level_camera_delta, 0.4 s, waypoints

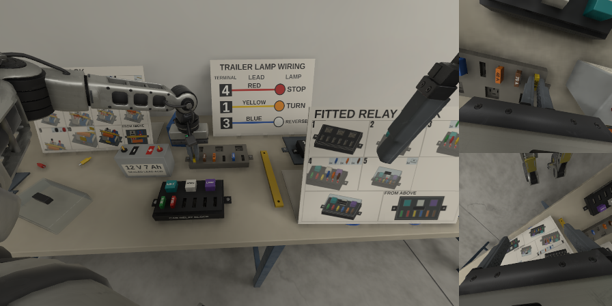R 231 123 117, 0 100 0, -94 0 35, 110. L -122 410 427, 0 100 0, -100 0 -4, 7. Base. Camera 449, 0 68 73, 100 0 0

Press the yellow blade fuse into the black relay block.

L500455491500500500493 B500500500
